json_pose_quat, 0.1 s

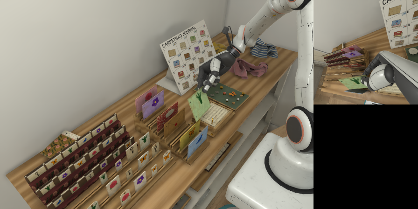R 488 -142 1009, -28 85 -44, 83 -2 -56, 0, tips 22 58 175, 24 75 178, 9 64 89, -15 61 79, -31 60 72. Base. Camera 62 594 1634, 53 -55 -65, -74 -67 -3
{"arm": {"position": [0.488, -0.142, 1.009], "rotation": [0.507, -0.697, -0.485, -0.150], "gripper": 0.000, "thumb": [0.022, 0.058, 0.175], "index": [0.024, 0.075, 0.178], "middle": [0.009, 0.064, 0.089], "ring": [-0.015, 0.061, 0.079], "little": [-0.031, 0.060, 0.072]}, "base": [0.000, 0.000, 0.000]}

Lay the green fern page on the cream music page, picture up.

{"arm": {"position": [0.491, -0.174, 0.987], "rotation": [0.551, -0.710, -0.435, -0.053], "thumb": [0.026, 0.089, 0.161], "index": [0.029, 0.042, 0.162], "middle": [0.009, 0.064, 0.088], "ring": [-0.015, 0.062, 0.079]}}
